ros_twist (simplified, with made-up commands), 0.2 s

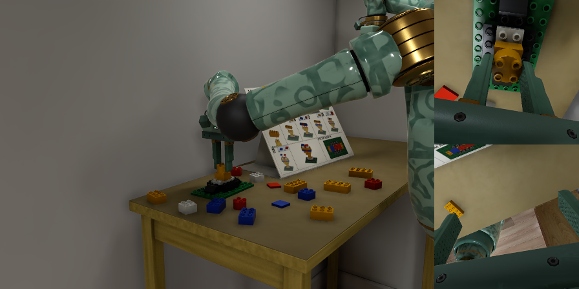R 541 -362 1135, 0 0 -100, 0 -100 0, 110. L 570 263 870, 0 0 -100, 98 18 0, 30. Base. Camera -269 876 1134, 80 -57 -19, -58 -81 -2

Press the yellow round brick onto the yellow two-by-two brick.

right_twist: {linear: {x: 0.000, y: 0.000, z: 0.000}, angular: {x: 0.00, y: 0.00, z: 0.00}}
right_gripper: {position: 0.110}
left_twist: {linear: {x: 0.002, y: -0.006, z: 0.024}, angular: {x: -0.01, y: -0.02, z: 0.00}}
left_gripper: {position: 0.000}
cmd_vel: {linear: {x: 0.000, y: 0.000}, angular: {z: 0.00}}
